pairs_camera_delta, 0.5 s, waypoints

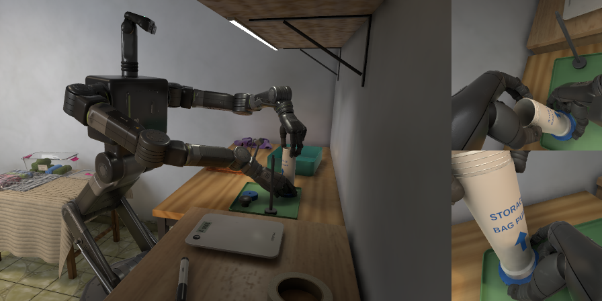R 221 150 1150, 51 59 63, 68 18 -71, 45, tips 17 6 125, 16 87 126, 6 45 63, -10 43 56, -22 42 51. L 229 4 1121, 0 97 24, -37 -23 90, 42, tips 16 -17 125, 24 -74 125, 6 -75 125, -10 -43 56, -22 -42 51. Base. Camera 437, 1 -97 -24

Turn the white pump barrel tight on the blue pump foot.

R: position x=+0 y=+0 z=+0 rotation rx=+0.1 ry=-0.3 rz=+0.0 grip=+8 thumb thumb_x=-1 thumb_y=-6 thumb_z=+0 index index_x=+0 index_y=+6 index_z=+0 middle middle_x=+0 middle_y=+0 middle_z=+0 ring ring_x=+0 ring_y=+0 ring_z=+0 little little_x=+0 little_y=+0 little_z=+0 | L: position x=+0 y=+1 z=+0 rotation rx=+0.0 ry=+0.3 rz=+0.1 grip=+13 thumb thumb_x=-1 thumb_y=+8 thumb_z=+0 index index_x=+0 index_y=-8 index_z=+0 middle middle_x=+0 middle_y=-7 middle_z=+0 ring ring_x=+0 ring_y=+1 ring_z=+2 little little_x=+0 little_y=+1 little_z=+2
